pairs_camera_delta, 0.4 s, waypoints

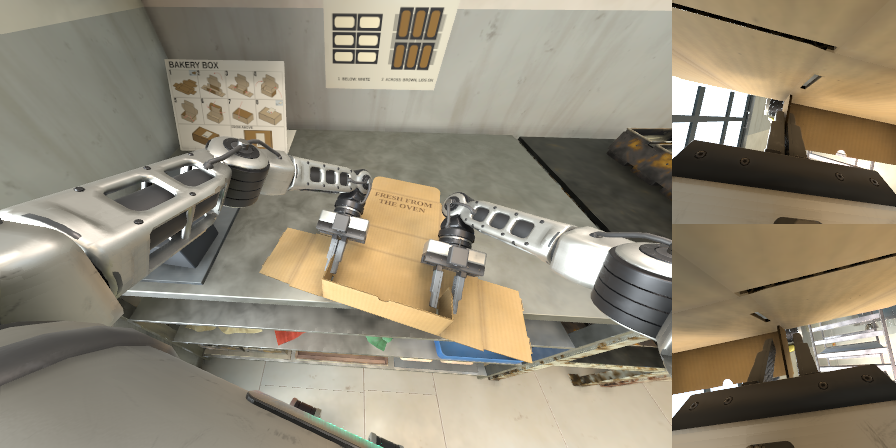R 216 162 458, -29 93 -21, 95 24 -21, 26. L -10 97 504, -28 94 -21, 95 24 -22, 2. Base. Head 19 49. Camera 480, 0 -66 -75

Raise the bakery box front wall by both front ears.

R: position x=+0 y=-1 z=+1 rotation rx=-0.3 ry=+0.0 rz=-0.1 | L: position x=-2 y=+6 z=+7 rotation rx=-0.1 ry=-0.3 rz=+0.6 grip=+24 | base forward=+0 left=+0 turn_left=+0.0
